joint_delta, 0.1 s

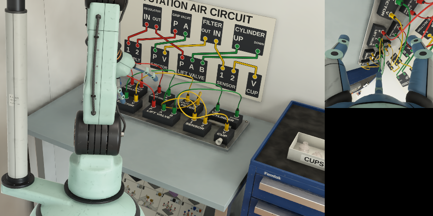R joints -24 -4 133 -65 35 97, 407 57 196, 54 -28 -80, 76 -26 60, 140, tips 0 -80 147, 67 39 148, -67 39 147. Torso joints 261. Base. Camera -994 -445 934, 84 24 -49, 30 -95 6

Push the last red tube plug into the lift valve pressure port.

R504455475665533323502t500497499i504502500m496503500 B500500500
